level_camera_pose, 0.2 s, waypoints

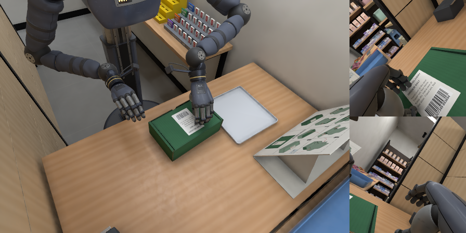R -103 587 453, 46 63 -62, 29 -77 -57, 63, tips 14 8 124, 21 85 125, 4 86 125, -12 86 122, -27 88 109. L 106 639 493, 3 98 -19, -19 20 96, 39, tips 12 -21 123, 21 -75 126, 4 -75 125, -13 -75 122, -27 -78 109. Base. Camera 734, 3 79 61, 100 -4 0
R474647363546563438529423443063t500500500i500500500m500500500r500500500l500500500 L526660373503598481481520596039t500500500i500500500m500500500r500500500l500500500 B500500500

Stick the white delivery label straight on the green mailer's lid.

R475647363546564438529423443063 L527664373504598480480520596044t506505502r500499501
